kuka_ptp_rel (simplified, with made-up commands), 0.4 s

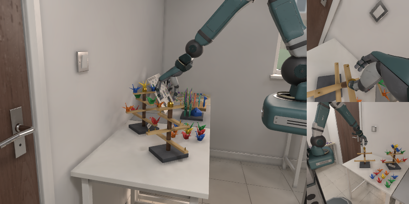R joints -8 17 124 5 -6, 544 76 289, -3 -7 -100, 98 21 -4, 42, tips 15 18 124, 24 75 125, 6 75 125. Torso joints 715. Base. Camera 108 1005 506, 47 -85 -23, -87 -49 3

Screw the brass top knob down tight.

PTP_REL {A1 -1.58, A2 -3.11, A3 8.26, A4 -13.26, A5 -25.61}
